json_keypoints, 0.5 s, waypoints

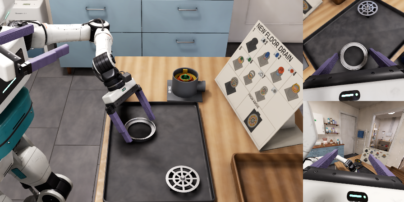R 317 -38 443, 44 90 -7, 89 -44 -7, 128. L 522 124 28, 52 -21 -83, -37 -93 0, 128. Camera 770 -817 939, -17 76 -63, 98 22 1
{"right": {"points": [264.9, -145.8, 451.8, 251.2, -5.5, 448.9, 383.5, -70.9, 438.0]}, "left": {"points": [459.7, 149.0, 127.5, 494.5, 55.1, 28.2, 550.0, 192.3, 28.2]}}

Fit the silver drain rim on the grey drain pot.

{"right": {"points": [264.9, -145.6, 451.8, 251.1, -5.4, 448.9, 383.5, -70.7, 438.0]}, "left": {"points": [459.2, 149.6, 125.5, 499.6, 68.2, 26.6, 544.7, 180.2, 26.5]}}
